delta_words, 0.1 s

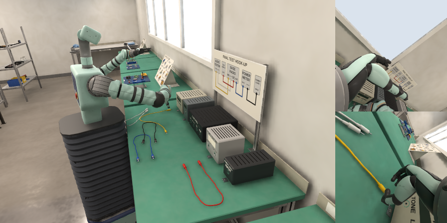R -43 669 1548, 23 97 6, -22 -1 97, 15, tips 14 20 90, 14 59 92, 6 37 62. L -195 242 1671, 44 -18 -88, -90 -3 -44, 81, tips 13 10 103, 18 -89 104, 3 -89 105. Base. Camera 1553, -3 42 91, 100 7 0

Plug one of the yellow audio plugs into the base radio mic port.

R right 1 down 27 away 2 tipaway 0 open 1t500500500i500500500m500500500 L right 0 tipaway 0 B500500500
